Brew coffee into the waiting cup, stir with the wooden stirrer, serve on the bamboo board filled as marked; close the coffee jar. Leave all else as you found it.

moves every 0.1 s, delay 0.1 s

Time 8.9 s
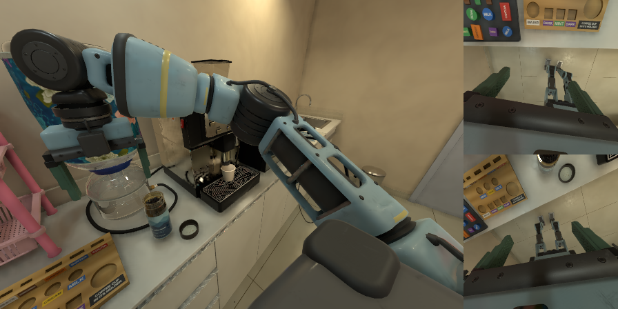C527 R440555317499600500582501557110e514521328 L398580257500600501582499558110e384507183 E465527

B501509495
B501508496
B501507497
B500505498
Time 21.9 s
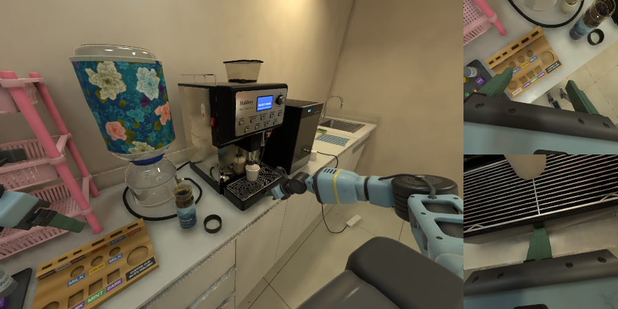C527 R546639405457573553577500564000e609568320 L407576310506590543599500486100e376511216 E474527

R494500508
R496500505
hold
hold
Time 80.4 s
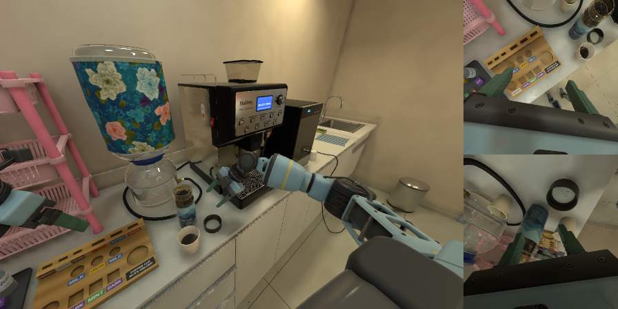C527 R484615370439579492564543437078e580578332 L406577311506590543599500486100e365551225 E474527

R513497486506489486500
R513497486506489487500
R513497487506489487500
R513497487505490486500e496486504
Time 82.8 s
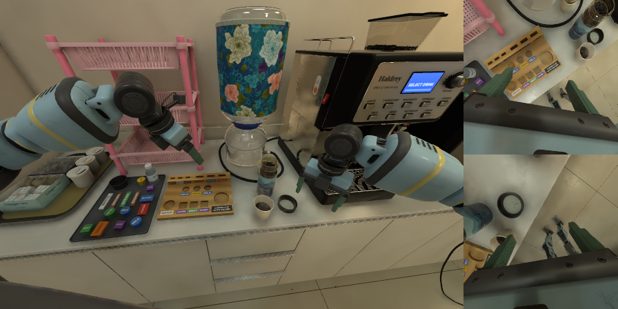C539 R591606313500600500557500418100e630561248 L496572353536590525558500418100e405546325 E521539

E587522
E552513
hold
hold
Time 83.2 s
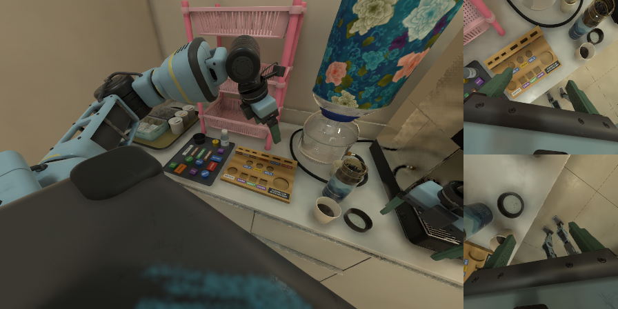C543 R611604283500600500530500405100e630559210 L533571350541590514531500405100e437545349 E537543

hold
hold
hold
hold
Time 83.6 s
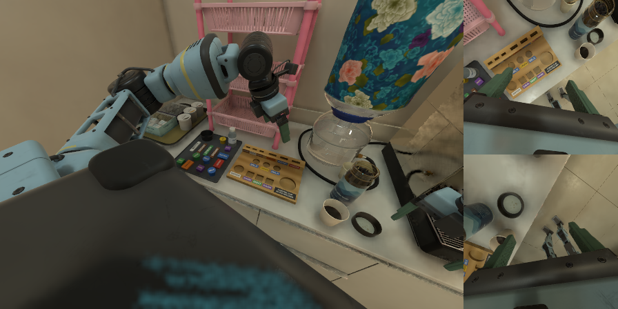C543 R612604281500600500529500404100e629559207 L535571349542590513530500405100e439545350 E539543

L491507511500497501485
L480514523499493501500
L472520534498490501500e473507495
L467522540498489502500e471507494
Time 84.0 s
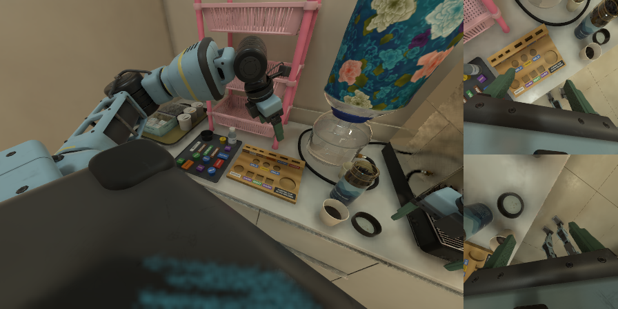C543 R612604281500600500529500404100e629559208 L527576358539591515539499408085e432547349 E538543

L465524541499488502500e473509493
L465526541499488502500e476509493
L465525542499488502500
L465526541498487502500
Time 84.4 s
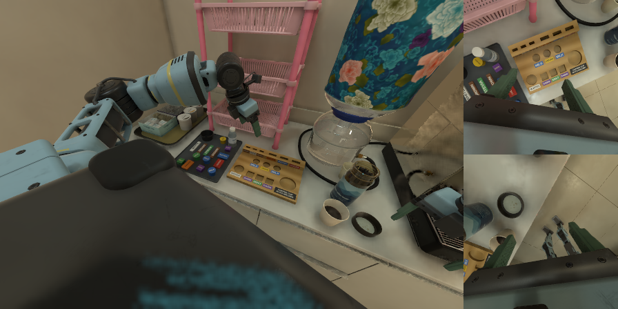C543 R612604281500600500529500404100e629559208 L514585374534592519553498415085e421551346 E539543

L466526541498487502500
L466526541499488502500
L466527540499488502500
L466527540499488502500
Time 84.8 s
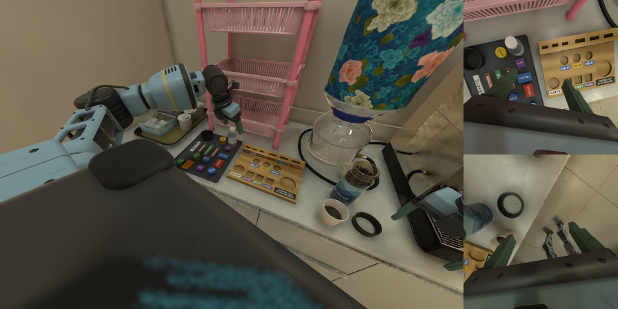C543 R612604281500600500529500404100e629559207 L499597393527594523568498427085e416555344 E539543

L466528540499488503500e500504500
L467529539499488502500e504504502
L468529539499489502500e507506503
L467528539498488502500
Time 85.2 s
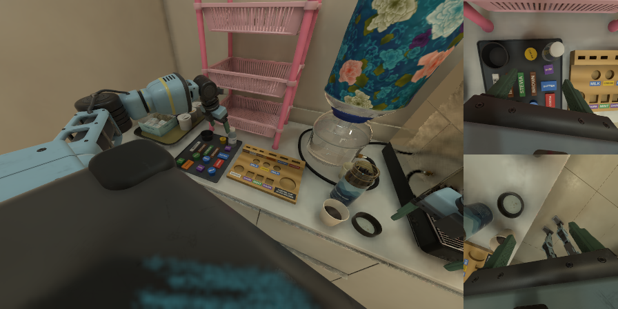C543 R612604281500600500529500404100e629559207 L484610411520595524580498441085e418557345 E539543

L468528538498488502500
L470526536499489502500
L477521528500492502500
L485514518500494501500
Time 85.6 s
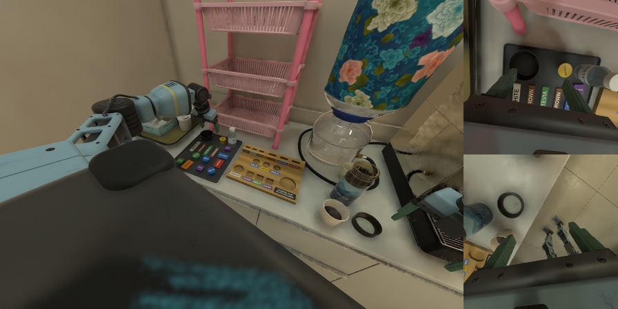C543 R612604281500600500529500404100e629559207 L468623428512596525590500456085e426561347 E539543

L493506509
hold
hold
hold
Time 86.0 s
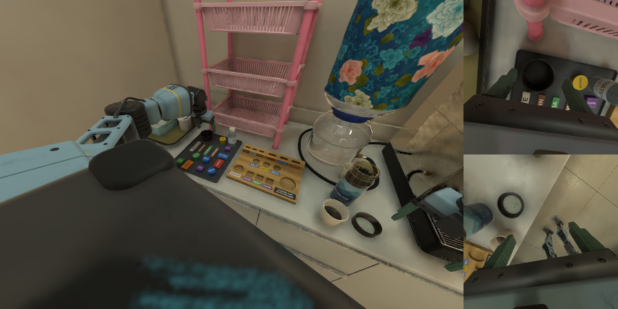C543 R612604281500600500529500404100e629559207 L467624430512596525591500458085e428562348 E539543

L497506503
L494512505
L496515504
L500515501
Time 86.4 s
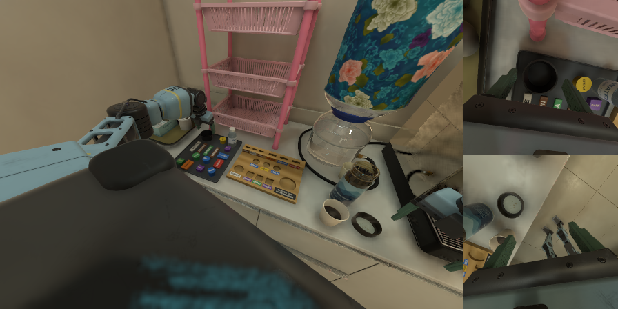C543 R612604281500600500529500404100e629559207 L465628432512596525591500459085e430564348 E539543

L500515499
L500513500
L500508500
L500503500500500501497
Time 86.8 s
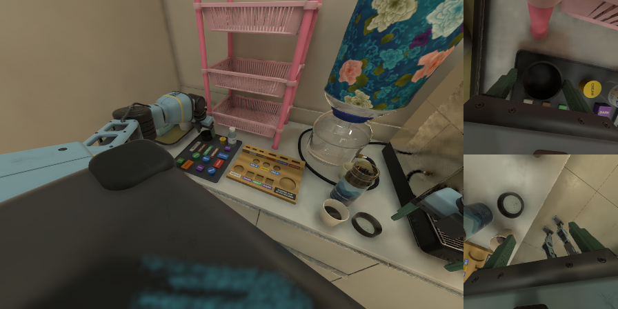C543 R612604281500600500529500404100e629559207 L465634432512596525591500458085e431567348 E539543

hold
L501500500500500500497
hold
L500500500500500500497
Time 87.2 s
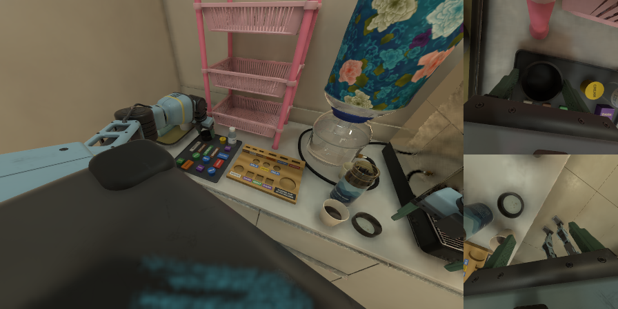C543 R612604281500600500529500404100e629559207 L465634432511596525591500459079e432567348 E539543

hold
L500500500500500500497
L500500500
L500500500500500500497
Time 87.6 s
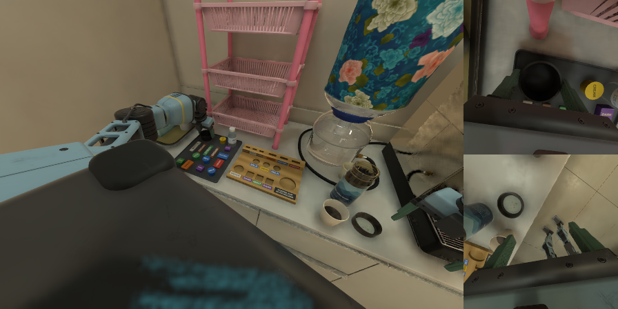C543 R612604281500600500529500404100e629559207 L465634432511596525591500458074e432567348 E539543

hold
L500498500
L500490500
L500480500
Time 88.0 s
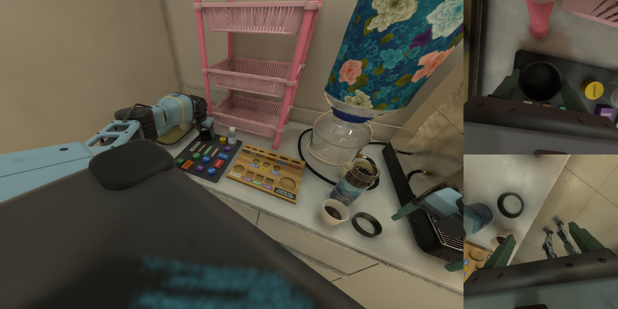C543 R612604281500600500529500404100e629559207 L465633432511596525591501458074e431566348 E539543

L500469500
L500460500e492480500
L504457497
L510458492500499500500
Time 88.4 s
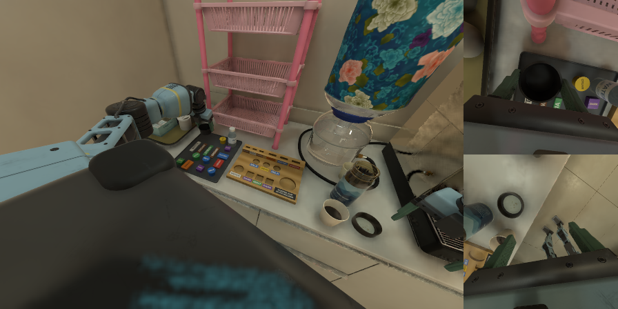C543 R612604281500600500529500404100e629559207 L465618432511596525591500458074e427559348 E539543

L522463481
L534467471500500500500
L541472465500501500500
L545478462e501491500
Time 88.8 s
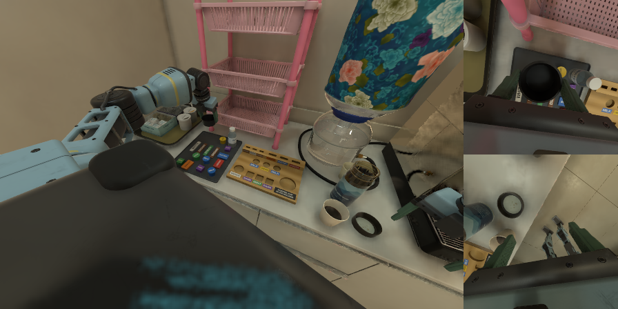C543 R612604281500600500529500404100e629559207 L477603422511596525591500459074e424554347 E539543

L546487461e506493502
L547495460e511498503
R500501500 L547505459e515502504
L547509460500501499500e518503505
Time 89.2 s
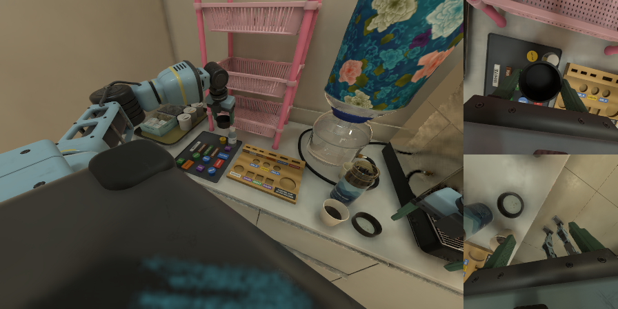C543 R612604281500600500529500404100e629559207 L500598402511596525591501458074e428552348 E539543

L546517460e522506505
L545520461
L545521462500501499500
L544524462
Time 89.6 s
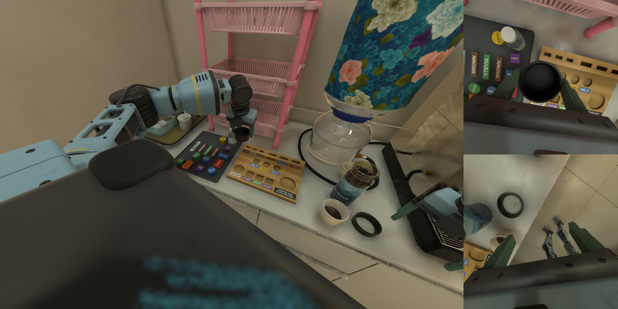C543 R612604282500600500529500404100e629559208 L518605387512596525591500457074e440556350 E539543

L544524462e535510502
L544523462e538509501
L544523462500501499500e540512498
L544523461e541514495
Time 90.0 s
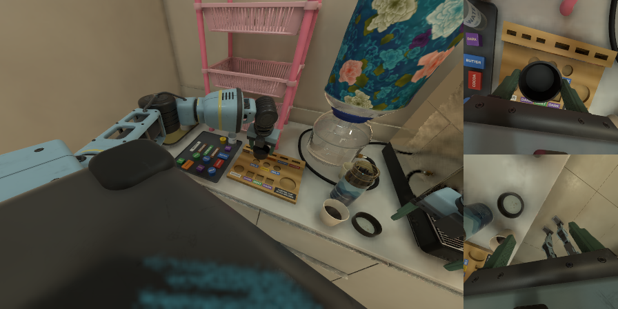C543 R612604281500600500529500404100e629559207 L539618367512596524590500457074e456561350 E539543

L543521463e542512492
L539522465499501500500e541513490
L530516473e531510491
L519510483
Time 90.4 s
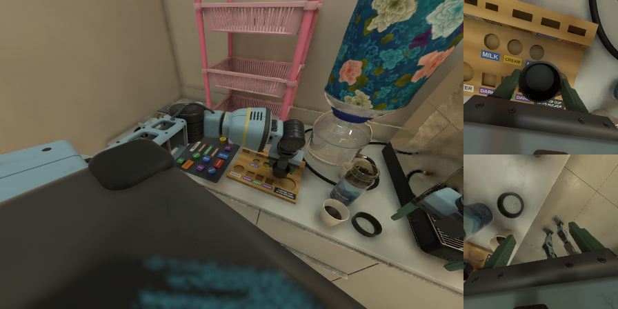C543 R612604281500600500529500404100e629559207 L556627352512596524590499456074e473566346 E539543

L509504493
L502501498
L500500500
hold
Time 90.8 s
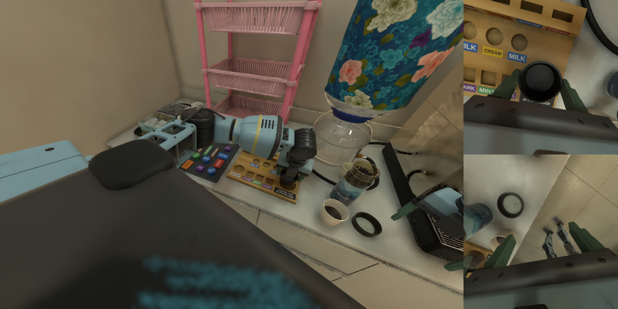C543 R612604281500600500529500404100e629559207 L559628350513596524590499456074e476567345 E539543

L501500500
L502502498
L504504495501499501500
L503506497
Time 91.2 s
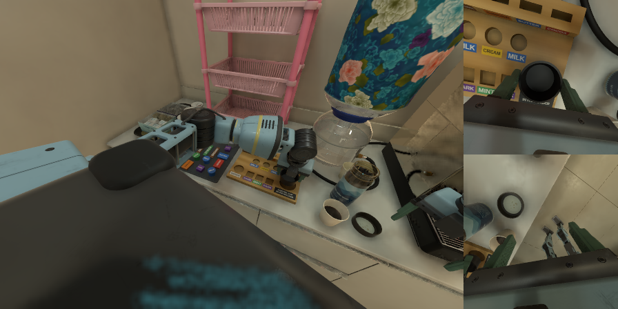C543 R612604281500600500529500404100e629559207 L559628350512596524590499456074e477568345 E539543

L501508499
L500509499
L500508500
L500507500
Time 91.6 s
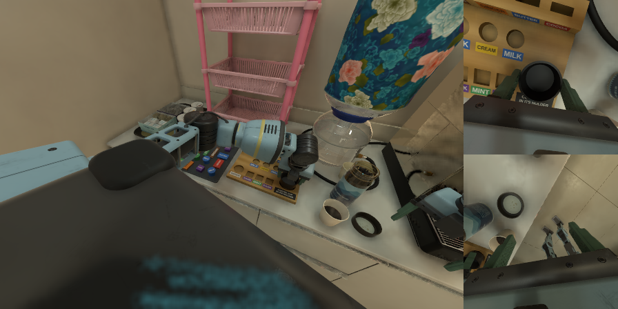C543 R612604281500600500529500404100e629559207 L560632349512596524590500457074e478570344 E539543

L500507500
L500505500
hold
hold
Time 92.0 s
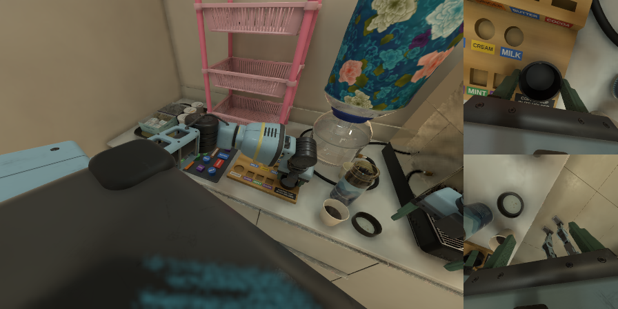C543 R612604281500600500529500404100e630559208 L560634349512596525590500457074e478570344 E539543

L501503502500500500506
hold
hold
hold
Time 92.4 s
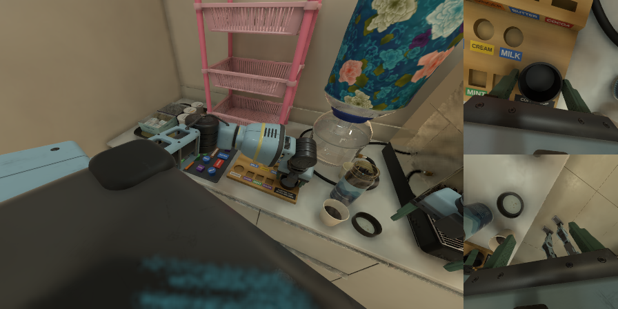C543 R612604281500600500529500404100e629559207 L560634349511596525590500457080e478571344 E538543

L499497500
L499490500
L500480500
L499470500
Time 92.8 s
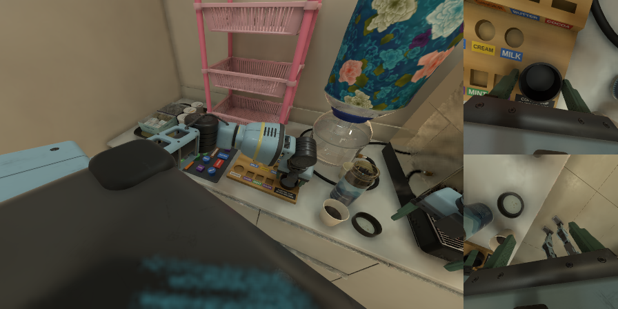C543 R612604281500600500529500404100e629559207 L560631349512596525590500457080e478569344 E539543

L495465502499500500497e494480506
L478472508498500501500
L460484515497500502500
L449495519496500502497
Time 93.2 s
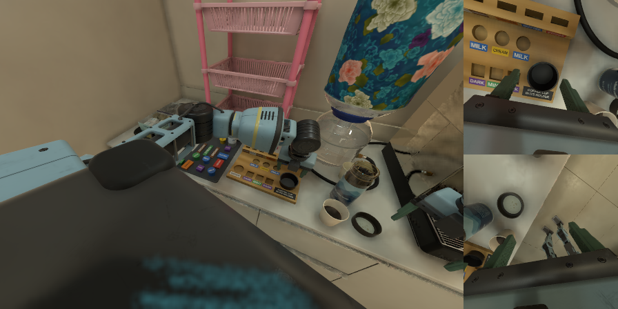C543 R612604281500600500529500404100e629559207 L550618353511597522590500456077e468562349 E538543

L445500521495499502500
L444503521495499502497e448496504
L444503521495500503500
L444504521496500503497
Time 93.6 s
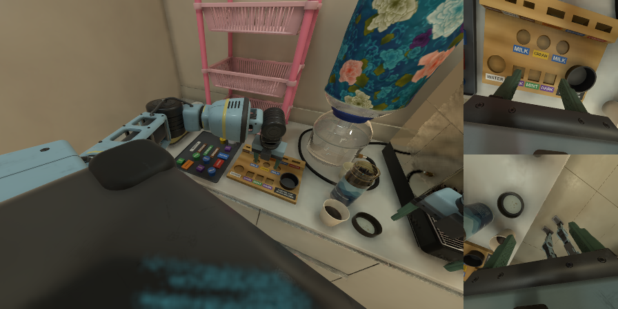C543 R612604281500600500529500404100e629559207 L526618362508598515590500457071e445561350 E539543

L444505521496499502500
L444506520495499502497
L444507520495499503500
L444507521495499503497e462494488
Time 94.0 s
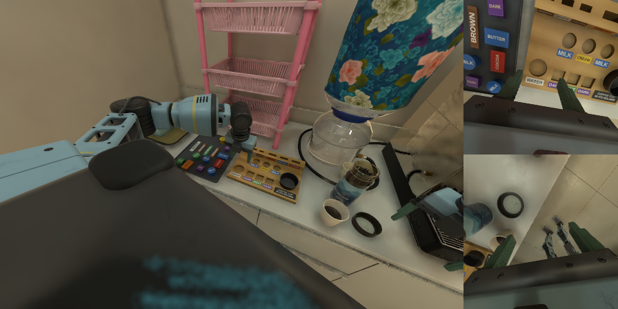C543 R612604281500600500529500404100e629559207 L501621371504599509591500458065e425561347 E539543

L445508520495500502500e465493487
L446508520496500502497
L447509519496499503500
L459507515497499502497
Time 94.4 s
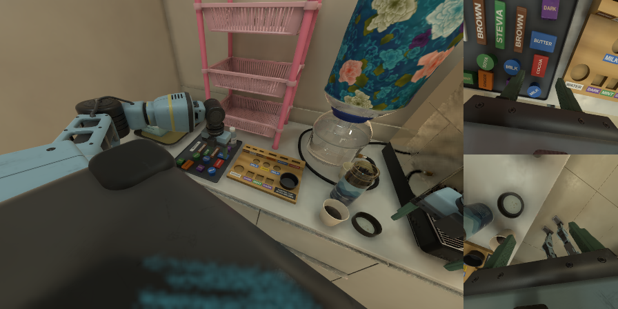C543 R612604281500600500529500404100e629559207 L480624379502600503591500458059e411559341 E539543

L472504510498500501500
L486502505499500501497
L496500502
L500500500500500500497
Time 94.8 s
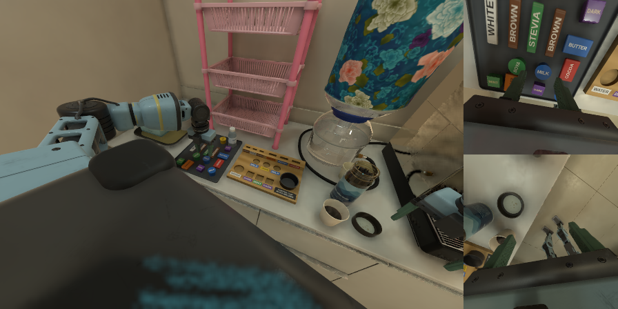C543 R612604281500600500529500404100e629559207 L469626383500600500591500459053e407558339 E539543

L501500500500500500500
L500500500500500500497
L500500500
L502504499
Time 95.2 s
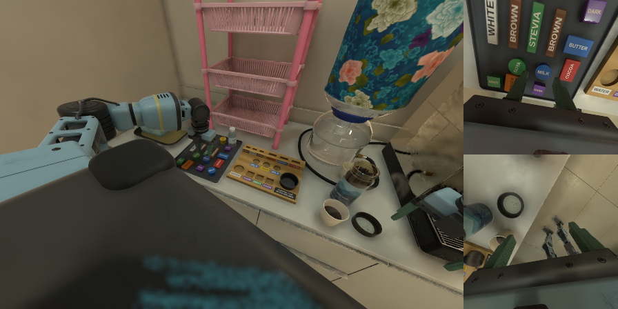C543 R612604281500600500529500404100e629559207 L469626383500600500591500459047e407558339 E539543

L505510498
L505514497499500501500
L503516498
L500516500
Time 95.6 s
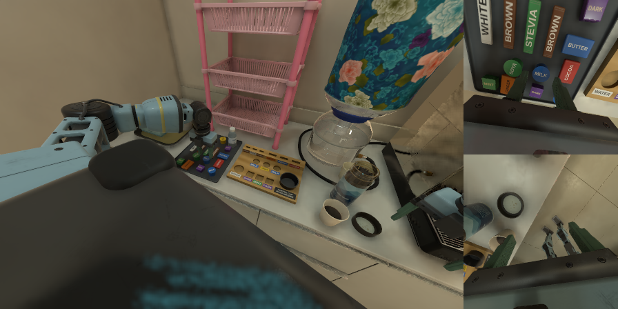C543 R612604281500600500529500404100e629559207 L471631382500600499591500459047e409560340 E539543

L499515500
L500512500
hold
L500501500500500500497
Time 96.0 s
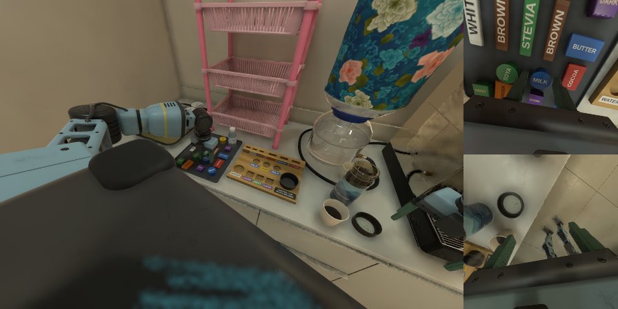C543 R612604281500600500529500404100e629559207 L471636382500600500591500459047e410562340 E539543

hold
L500500500500500500497
hold
L500499500500500500497
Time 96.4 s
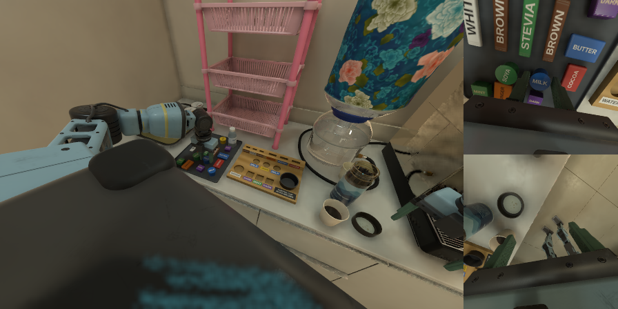C543 R612604281500600500529500404100e629559207 L471636382500600500591500459041e410562340 E539543

hold
L500500500500500500497
hold
L500500500500500500497
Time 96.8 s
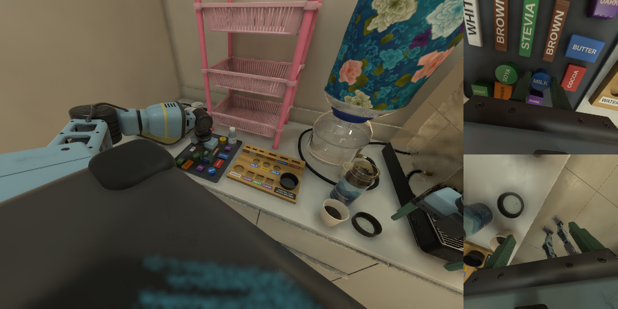C543 R612604281500600500529500404100e629559207 L471636382500600500591500459036e410562340 E539543

hold
L500495500
L500486500
L509479499
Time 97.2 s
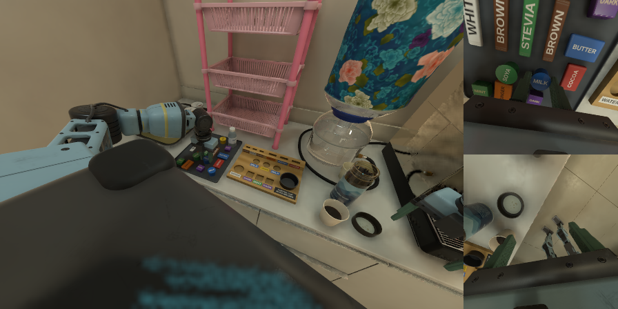C543 R612604281500600500529500404100e629559207 L471634382500600500591500459035e409561340 E539543

L524478497
L540484494e524497513
L553492492
L559498491500501500500
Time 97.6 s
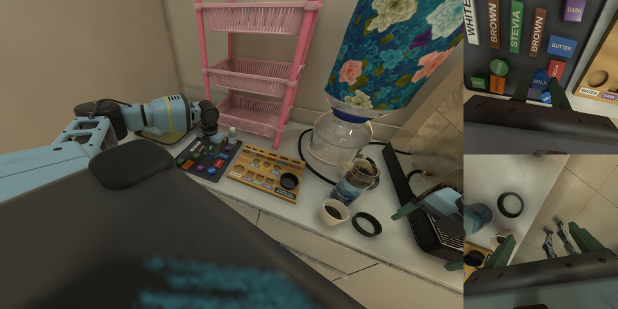C543 R612604281500600500529500404100e629559207 L487626379500600499591500459035e419560345 E539543

L561499491
L561501491
L561503491
L561504491500501499500e554503504
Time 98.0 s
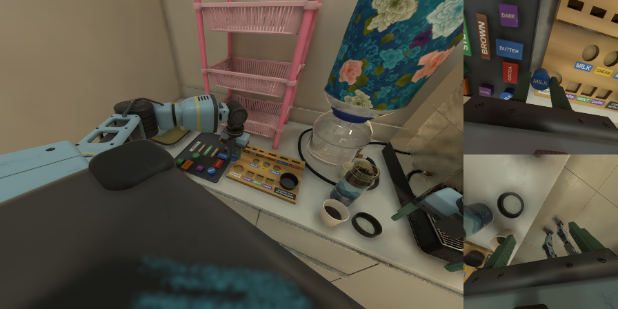C543 R612604281500600500529500404100e629559207 L514626375500600499591500458035e442564350 E539543

L561505490e556502500
L561505490
L560507491
L552506492501501499500
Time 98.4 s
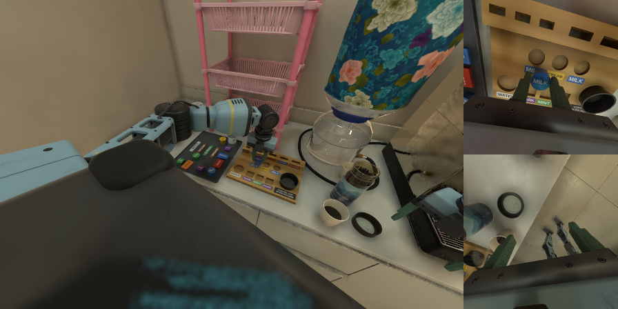C543 R612604281500600500529500404100e629559207 L541629371500600498590499457035e468566348 E539543

L539504494
L523503497
L509501499
hold
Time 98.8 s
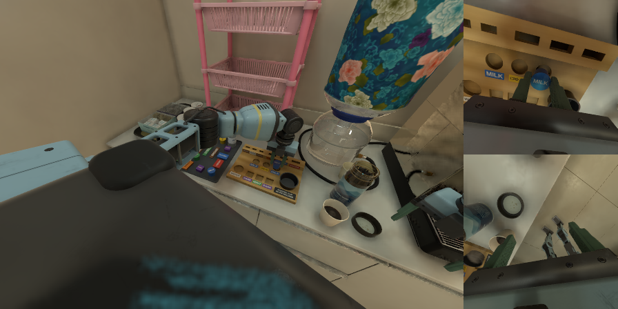C543 R612604281500600500529500404100e629559207 L552630369501600499590499456035e480567344 E539543

L500500500
hold
L500500500
L501499501
